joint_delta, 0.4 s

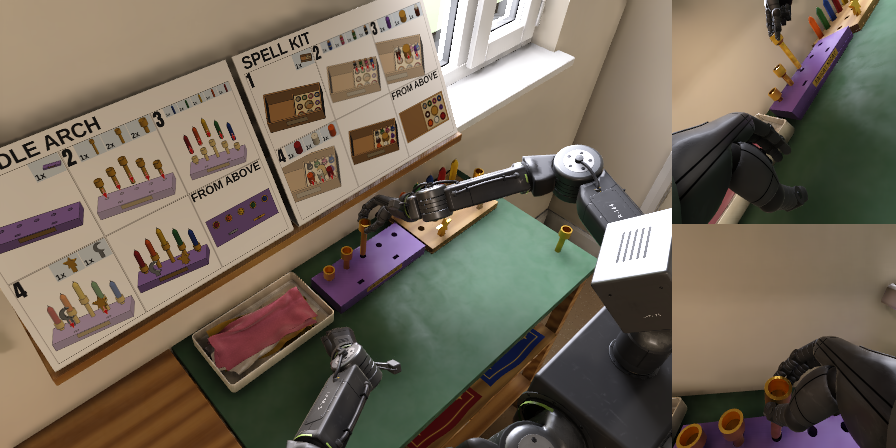R joints 100 30 -110 90 50 -45 122, 665 -52 144, 26 55 -79, 90 -43 0, 22, tips 13 22 104, 20 57 105, 6 57 105, -8 36 47, -18 35 43. L joints 103 68 -123 130 37 -39 62, 467 187 69, 15 -8 -99, -88 45 -17, 38, tips 13 -14 105, 18 -64 105, 3 -64 105, -10 -65 102, -23 -67 92. Torso joints 651. Base. Camera 19 597 1091, 53 -45 -72, -65 -76 0

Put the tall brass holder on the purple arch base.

R491499499503476497512485t502513496i499494498m499494498r500500500l500500500 L500500500500500500500501t500500500i500500500m500500500r500501500l500500500 B500500500
